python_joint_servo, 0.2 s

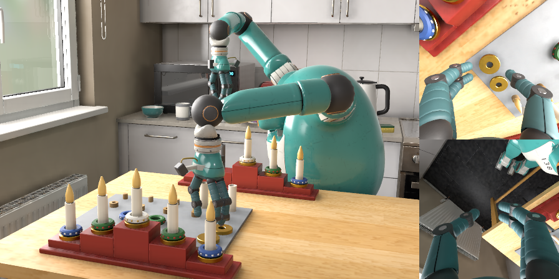R joints 151 77 -109 127 -48 81 133, 299 -173 249, -1 0 -100, -42 91 0, 34, tips 0 -26 146, 12 24 146, -12 25 147. L joints 78 93 -75 74 -77 83 -65, 449 570 71, 0 1 -100, 44 -90 -1, 58, tips 0 38 146, 12 -37 147, -12 -37 147. Torso joints 475. Base. Camera 611 1651 467, -15 -97 -20, -99 15 1
right.servo_j([2.633, 1.343, -1.905, 2.214, -0.839, 1.415, 2.316])
right.gripper.move(0.034)
right.move_thumb(0.000, -0.026, 0.146)
right.move_index(0.012, 0.024, 0.146)
right.move_middle(-0.012, 0.025, 0.147)
left.servo_j([1.359, 1.617, -1.308, 1.296, -1.343, 1.442, -1.130])
left.gripper.move(0.058)
left.move_thumb(0.000, 0.038, 0.146)
left.move_index(0.012, -0.037, 0.147)
left.move_middle(-0.012, -0.037, 0.147)
torso.move(0.475)
base.move(0.000, 0.000, 0.000)

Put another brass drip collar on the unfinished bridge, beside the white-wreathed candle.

right.move_index(0.012, 0.025, 0.146)
right.move_middle(-0.012, 0.025, 0.146)
left.servo_j([1.344, 1.614, -1.310, 1.301, -1.346, 1.421, -1.126])
